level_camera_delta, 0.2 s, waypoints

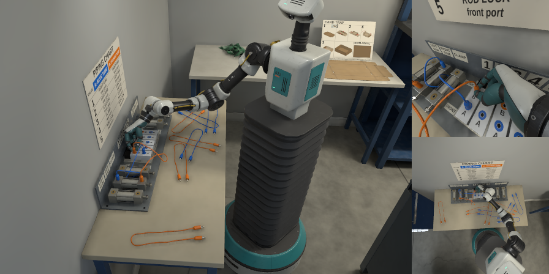R -311 936 1109, 11 77 -62, -99 2 -15, 0, tips 18 39 123, 16 60 125, 6 45 62, -10 43 56, -22 42 51. Base. Camera 1864, 1 61 79, 100 -2 0

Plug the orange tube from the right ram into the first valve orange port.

R499498500500500500500t500510496i502488496m500500500r500499501l501499501 B500500500
